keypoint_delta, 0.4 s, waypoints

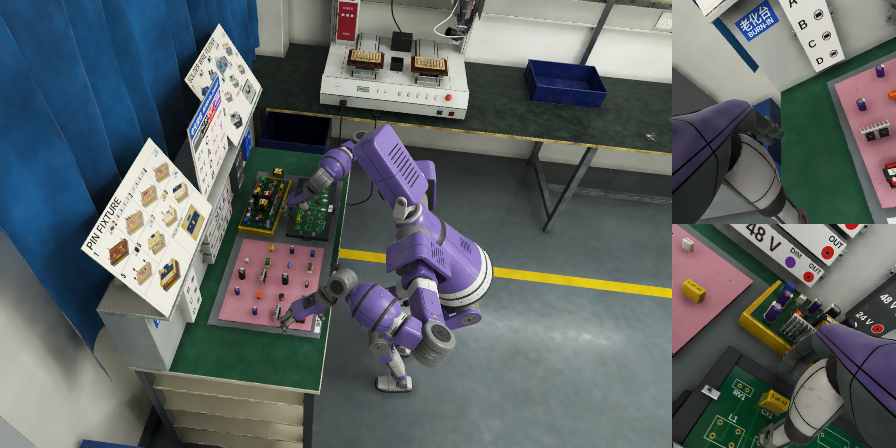R -75 1426 1350, 8 100 0, -99 8 13, 64, tips 15 7 125, 24 87 125, 6 86 125, -10 40 66. L -27 1283 779, 0 100 0, 98 0 19, 96, tips 15 12 123, 21 -106 124, 4 -106 125, -13 -107 122. Base. Camera 1480, 4 73 68, 100 -6 0

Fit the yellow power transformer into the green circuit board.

R484455551495502500504500498t500500500i500500500m500499500r500500500 L500500500
